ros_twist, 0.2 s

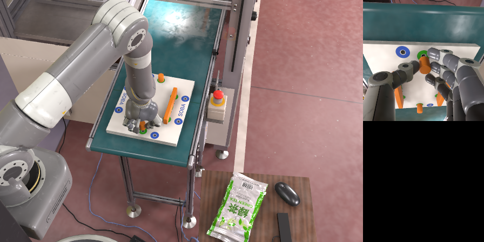R 565 -102 69, 16 11 -98, -11 99 9, 19, tips 0 -19 174, 30 15 176, 0 23 179, -30 15 176. Base. Camera -275 -526 1326, 57 19 -80, 32 -95 1

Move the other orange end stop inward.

twist: {linear: {x: 0.000, y: 0.000, z: -0.011}, angular: {x: 0.00, y: 0.00, z: 0.00}}
gripper: {position: 0.004}
thumb: {thumb_x: 0.000, thumb_y: 0.000, thumb_z: 0.000}
index: {index_x: 0.000, index_y: 0.000, index_z: 0.000}
middle: {middle_x: 0.000, middle_y: 0.000, middle_z: 0.000}
ring: {ring_x: 0.000, ring_y: 0.000, ring_z: 0.000}
cmd_vel: {linear: {x: 0.000, y: 0.000}, angular: {z: 0.00}}
